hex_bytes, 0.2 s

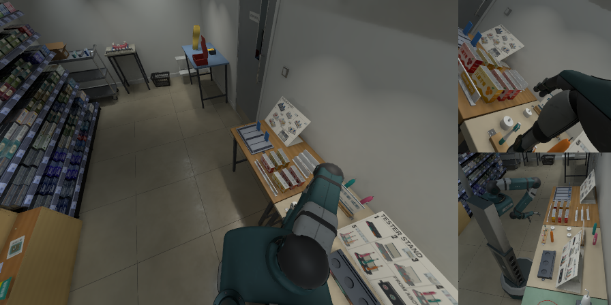R 338 903 267, 26 88 39, 56 -46 69, 96, tips 15 -12 123, 24 105 124, 6 106 125. Base. Head 4 51. Camera 1106, 0 78 62, 100 0 0

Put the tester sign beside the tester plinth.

80080080080080080000080080080080080080080080080092F800801800800
